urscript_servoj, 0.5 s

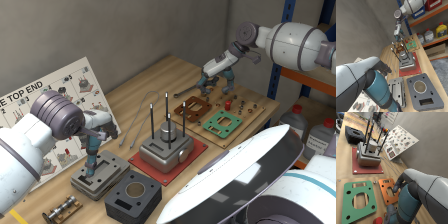R joints 14 103 15 89 133 -60 -59, 670 -597 912, 0 -1 -100, 64 77 0, 25, tips 24 23 135, 26 84 135, 8 55 93. L joints 132 38 -74 119 89 -70 23, 616 -49 1042, 1 0 -100, -49 87 -1, 119, tips 21 14 152, 30 -130 154, 6 -130 154. Torso joints 285. Base. Camera -30 322 1786, 55 -53 -65, -70 -71 -1
servoj([0.2429, 1.7905, 0.2558, 1.5455, 2.3197, -1.0493, -1.0268]) # right
rq_move(201) # right
set_thumb([0.024, 0.023, 0.135]) # right
set_index([0.026, 0.084, 0.135]) # right
set_middle([0.008, 0.055, 0.093]) # right
servoj([2.3010, 0.6685, -1.2921, 2.0806, 1.5557, -1.2253, 0.4048]) # left
rq_move(0) # left
set_thumb([0.021, 0.014, 0.152]) # left
set_index([0.030, -0.130, 0.154]) # left
set_middle([0.006, -0.130, 0.154]) # left
set_torso([0.285])
set_base([0.000, 0.000, 0.0000])

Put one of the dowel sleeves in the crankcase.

servoj([-0.0183, 1.8817, 0.4083, 1.5281, 2.5003, -1.1398, -1.3998]) # right
rq_move(227) # right
set_thumb([0.024, 0.033, 0.133]) # right
set_index([0.026, 0.080, 0.135]) # right
set_base([0.000, 0.000, -0.0001])
